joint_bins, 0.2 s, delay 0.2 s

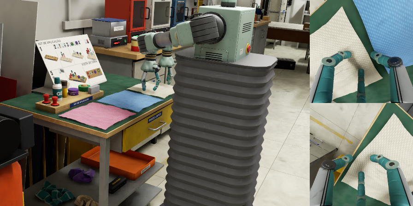R joints 51 59 -63 98 -146 106 92, 459 -396 836, 0 -6 -100, -1 100 -6, 51, tips 0 -33 150, 28 17 149, -30 17 148. L joints 71 -21 -91 50 -141 104 126, 468 -183 839, 0 6 -100, 7 100 6, 56, tips 0 35 149, 32 -19 149, -31 -19 149. Torso joints 403. Base. Camera -416 1566 1382, 41 -86 -31, -89 -45 6

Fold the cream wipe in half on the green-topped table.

131 130 125 130 133 125 107 172 128 128 128 127 127 128 128 128 128 130 130 126 133 133 125 109 176 128 128 128 128 128 128 128 128 128 128 128 128 128
